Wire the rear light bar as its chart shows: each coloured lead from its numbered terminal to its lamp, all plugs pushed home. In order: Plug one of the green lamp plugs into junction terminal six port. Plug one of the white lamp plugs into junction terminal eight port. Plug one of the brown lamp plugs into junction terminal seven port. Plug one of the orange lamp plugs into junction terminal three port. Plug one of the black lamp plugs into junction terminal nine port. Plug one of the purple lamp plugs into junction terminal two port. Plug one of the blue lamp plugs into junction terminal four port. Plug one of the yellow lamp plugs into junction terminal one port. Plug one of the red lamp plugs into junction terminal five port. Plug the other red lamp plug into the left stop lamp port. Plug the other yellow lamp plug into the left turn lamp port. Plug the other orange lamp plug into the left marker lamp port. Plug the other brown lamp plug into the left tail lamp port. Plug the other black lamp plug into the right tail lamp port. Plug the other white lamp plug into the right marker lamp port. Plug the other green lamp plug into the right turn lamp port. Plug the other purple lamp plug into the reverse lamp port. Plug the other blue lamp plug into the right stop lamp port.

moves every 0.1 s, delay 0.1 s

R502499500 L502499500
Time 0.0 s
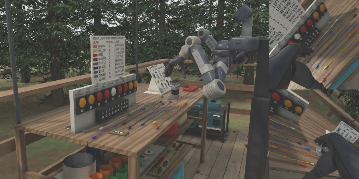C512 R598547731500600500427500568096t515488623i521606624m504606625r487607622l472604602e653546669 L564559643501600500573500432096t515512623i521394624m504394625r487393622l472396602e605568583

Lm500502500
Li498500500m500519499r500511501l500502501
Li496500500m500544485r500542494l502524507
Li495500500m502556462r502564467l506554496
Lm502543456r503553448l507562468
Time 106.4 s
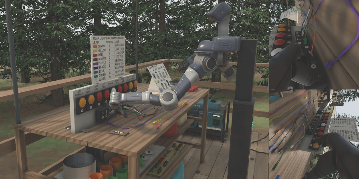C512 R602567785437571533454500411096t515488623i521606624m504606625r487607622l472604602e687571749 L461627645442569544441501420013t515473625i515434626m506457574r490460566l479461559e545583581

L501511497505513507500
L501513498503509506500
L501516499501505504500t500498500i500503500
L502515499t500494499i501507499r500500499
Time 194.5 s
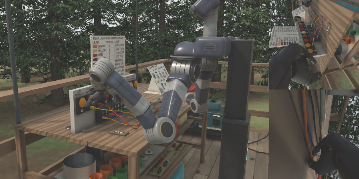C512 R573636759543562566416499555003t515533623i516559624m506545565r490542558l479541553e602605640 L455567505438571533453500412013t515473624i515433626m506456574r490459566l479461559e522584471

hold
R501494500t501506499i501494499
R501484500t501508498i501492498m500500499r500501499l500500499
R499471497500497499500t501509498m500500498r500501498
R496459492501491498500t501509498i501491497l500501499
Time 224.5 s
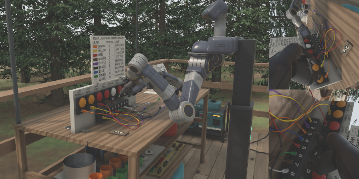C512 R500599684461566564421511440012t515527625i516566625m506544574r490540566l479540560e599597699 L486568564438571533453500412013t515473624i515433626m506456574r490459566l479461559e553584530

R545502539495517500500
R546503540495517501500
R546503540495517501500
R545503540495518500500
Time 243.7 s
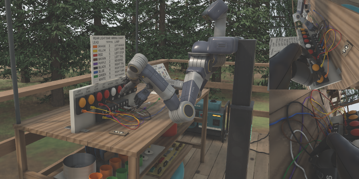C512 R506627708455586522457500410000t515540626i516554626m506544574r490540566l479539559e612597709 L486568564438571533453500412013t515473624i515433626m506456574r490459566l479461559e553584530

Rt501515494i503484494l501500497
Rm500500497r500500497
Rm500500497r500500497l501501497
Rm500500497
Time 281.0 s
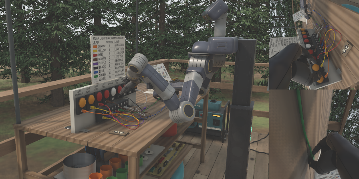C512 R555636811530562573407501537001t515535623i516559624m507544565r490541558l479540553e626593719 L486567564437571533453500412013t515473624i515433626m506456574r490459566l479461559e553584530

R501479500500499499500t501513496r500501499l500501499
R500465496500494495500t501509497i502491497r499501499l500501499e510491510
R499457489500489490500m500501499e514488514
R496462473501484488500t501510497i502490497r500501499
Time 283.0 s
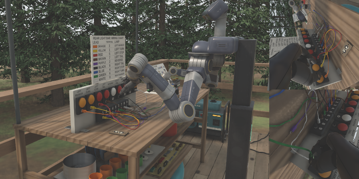C512 R526604743446559560441523423001t515536624i518559625m507545562r490543556l478542551e641580731 L486568564437571533453500412013t515473624i515433626m506456574r490459566l479461559e553584530

R454503484501488498500t503512496i501489496
R460505496500490499500t502515495i502486495m500500501
R469504504500493500500t501517494i502484494
R479502508t502520492i503481492
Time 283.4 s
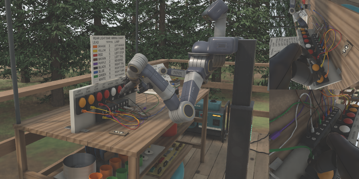C512 R508606737438560551455526415001t518536624i517559625m507545562r490544556l478542551e624575734 L486568564438571533453500412013t515473624i515433626m506456574r490459566l479461559e553584530

R486501507t502518493i503483493
R494500504500500500500t501515495i502485495
R499499501t501509497i501490496
hold
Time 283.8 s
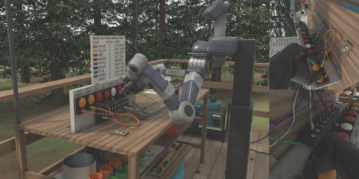C512 R502606739437560550456526414001t517536624i516559625m507545563r490544556l478542551e619574734 L486567564437571533453500412013t515473624i515433626m506456574r490459566l479461559e553584530

hold
R498499503t500510497
R494499505500501501500
R492499505
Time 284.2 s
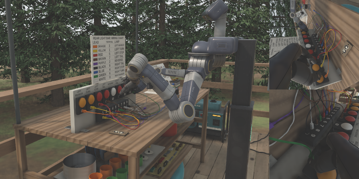C512 R501606740438560550456526414001t517536624i516559624m507545563r490544556l478542551e618573734 L486567564437571533453500412013t515473624i515433626m506456574r490459566l479461559e553584530

R494499503
R497498502
hold
hold
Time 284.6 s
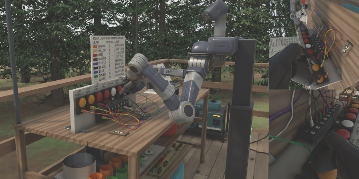C512 R498606742438560551455526414000t517536624i516558624m507545563r490544556l478542551e616573734 L486567564437571533453500412013t515473624i515433626m506456574r490459566l479461559e553584530

Rt500513495i502488496
Rt500510496i501491497
Rt500511496i502489496
Rt500516494i502484494
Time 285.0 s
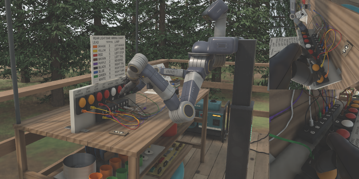C512 R498606742437559551455526414001t517536623i516559624m507545563r490544556l478542551e616573734 L486567564437571533453500412013t515473624i515433626m506456574r490459566l479461559e553584530

R500500501t501520492i503480492
R500500502t501517494i503483494
R499500503t501520492i504481492
R498499503t501523490i504478490
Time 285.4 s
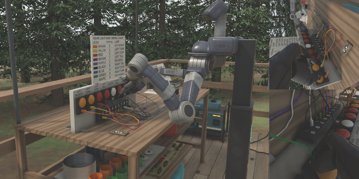C512 R498606742437560550455526414001t517536623i516558624m507545563r490544556l478542551e616573734 L486567564437571533453500412013t515473624i515433626m506456574r490459566l479461559e553584530

R497499504t502526489i504475488e496495501
R497500503t502527488i502473487
R497500503t502526488
Ri505474487
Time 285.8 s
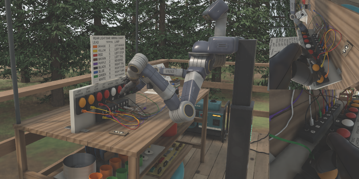C512 R498606742438560550455526414000t516536623i516558624m507545563r490544556l478542551e615572734 L486567564437571533453500412013t515473624i515433626m506456574r490459566l479461559e553584530

hold
hold
R498498504
R497497504
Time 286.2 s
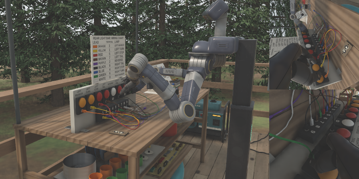C512 R498606742438560550455526414000t517537623i517558624m507545563r490544556l478542551e615572734 L486567564437571533453500412013t515473624i515433626m506456574r490459566l479461559e553584530

R497497505
R496498506501500501500
R495498506
R495498507
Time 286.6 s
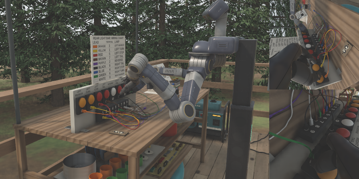C512 R497605742437560550456526414000t517537623i517558624m507545563r490544556l478542551e614571734 L486567564437571533453500412013t515473624i515433626m506456574r490459566l479461559e553584530

R494499508
R494499508
hold
hold
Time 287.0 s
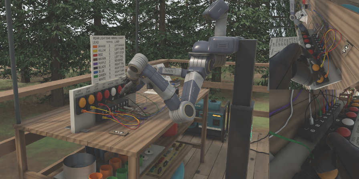C512 R496606743437560550456526414000t517537623i517558624m507545563r490544556l478542551e613571734 L486567564437571533453500412013t515473624i515433626m506456574r490459566l479461559e553584530

R499499503t500522491i503477490
R502500500t500510497i501490497
R502500500t500499500i499500500
R502500500t500498500i499502500
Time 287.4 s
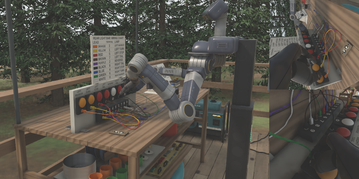C512 R497606743437559550456526414002t517535624i517559625m507545563r490544556l478542551e614572734 L486568564438571533453500412013t515473624i515433626m506456574r490459566l479461559e553584530

Rt501498500i500503500
Rt500497500i500504500
hold
Rt500496500m500499502r500499501l500499501
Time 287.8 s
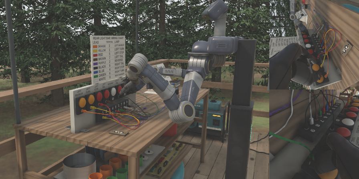C512 R497606743437559551455526414007t517532624i517563625m507545563r490544556l478542551e615572734 L486567564437571533453500412013t515473624i515433626m506456574r490459566l479461559e553584530

R502499500t499496500i499502500m500499505r500499502
R504497499m499500506r500498506l501498505
R507495497499500499500t498498500i499502500m499500506r500499504l501499504
R511491495m499501504r500498506l501498504
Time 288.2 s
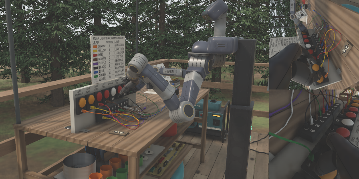C512 R498605742438560550455526414011t516529624i516565625m506545569r490541560l479540555e616572735 L486567564437571533453500412013t515473624i515433626m506456574r490459566l479461559e553584530

R514487493499501500500t499499501m500500502r500499505l500500504
R517487490494508502500m500500502r500499505l500500504
R519490487488516505500m500500502r500500502
R520493485486521506500r500500501e522518493
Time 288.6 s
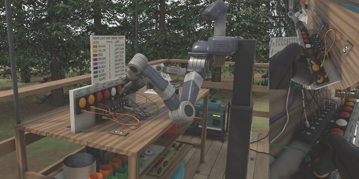C512 R506600737443563553441513420013t515527625i516566625m506544572r490540566l478539559e623574734 L486567564438571533453500412013t515473624i515433626m506456574r490459566l479461559e553584530

R520496484487522506500m500500502
R518502484489523506500
R515507485490524506500
R513511487492525505500m500499501
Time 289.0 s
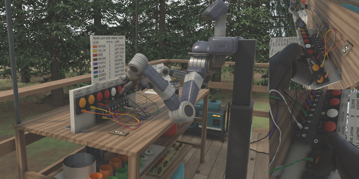C512 R513601732455567558419497441013t515527625i516566625m506544573r490540566l478539559e629587726 L486567564438571533453500412013t515473624i515433626m506456574r490459566l479461559e553584530

R511513489493525503500
R509515494494526501500
R507517497495526500500
R505517501496526499500
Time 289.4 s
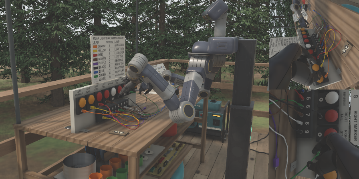C512 R517608729477573565403491476012t515527625i516566625m506543574r490540566l478539559e626599711 L486567564438571533453500412013t515473624i515433626m506456574r490459566l479461559e553584530

R503517504496526497500
R501517505495526496500
R500516506494525496500
R500515507494525496500
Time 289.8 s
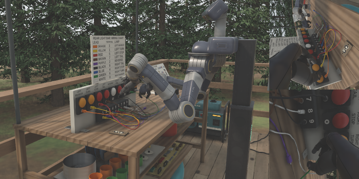C512 R519616730506578562401496515012t515527625i516566625m506543574r490540566l478539559e615599707 L486568564437571533453500412013t515473624i515433626m506456574r490459566l479461559e553584530

R501513507494523496500
R501507504496514498500
R501502501499505500500
hold
